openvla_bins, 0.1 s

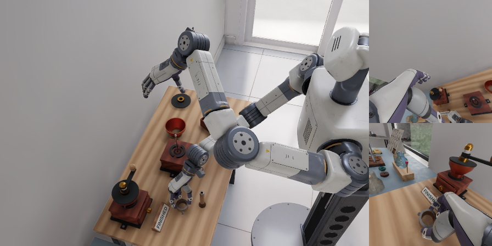R -12 336 1419, 16 91 38, -96 24 -15, 30, tips 15 15 124, 15 75 126, 6 44 68, -9 41 60, -21 39 55. L -65 -110 1141, 6 65 76, 100 1 -9, 96, tips 15 12 123, 21 -106 124, 4 -106 125, -13 -107 122, -28 -104 102. Base. Camera 1333, -6 -65 -76

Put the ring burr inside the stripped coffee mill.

127 113 121 128 129 129 41 128 128 128 128 128 128 128 128 128 127 129 127 128 128 128 128 128 128 128 128 128 255 128 128 128 128 128 128 128 128 128 128 128 128 128 128 128 128 128 128
